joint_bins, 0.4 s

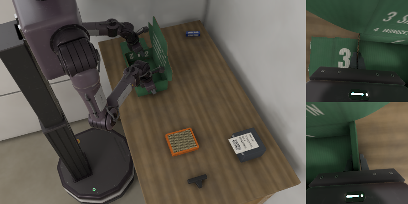R joints 1 11 -45 86 14 -68 41, 412 -44 21, 29 -3 -96, -14 -99 -1, 18. L joints -9 14 -11 95 -18 -60 26, 462 194 52, 38 -5 -92, -13 -99 0, 2. Torso joints 940. Base. Camera 8 -861 1235, 25 51 -82, 90 -44 0

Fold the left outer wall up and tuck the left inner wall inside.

128 129 128 132 129 126 127 41 126 125 134 137 120 117 129 49 128 128 128 128
